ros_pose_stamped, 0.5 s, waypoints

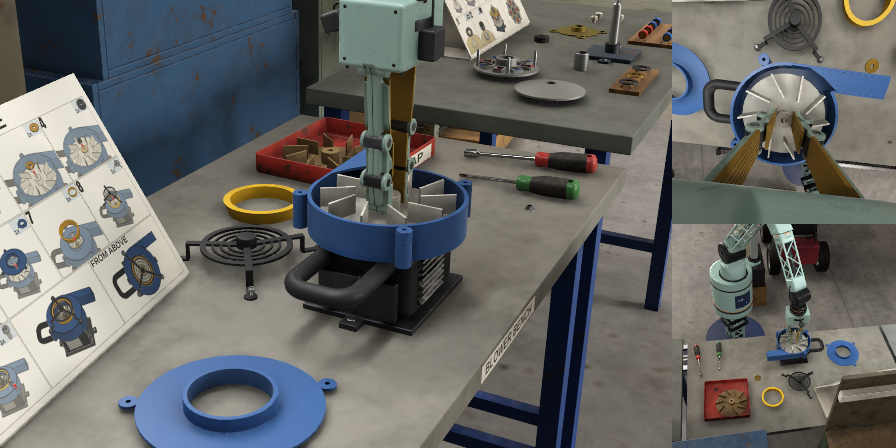R 722 -41 148, 0 0 -100, -50 -87 0, 31. Base. Camera 817 1106 603, -3 -92 -40, -100 3 0
pose: {position: {x: 0.7219, y: -0.0413, z: 0.1484}, orientation: {x: 0.966, y: -0.257, z: 0.002, w: 0.000}}
gripper: {position: 0.0311}
base: {forward: 0.0000, left: 0.0000, turn_left: 0.000}

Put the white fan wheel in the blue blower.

pose: {position: {x: 0.7216, y: -0.0414, z: 0.1355}, orientation: {x: 0.967, y: -0.257, z: 0.001, w: 0.000}}
gripper: {position: 0.0221}
base: {forward: 0.0000, left: 0.0001, turn_left: 0.000}
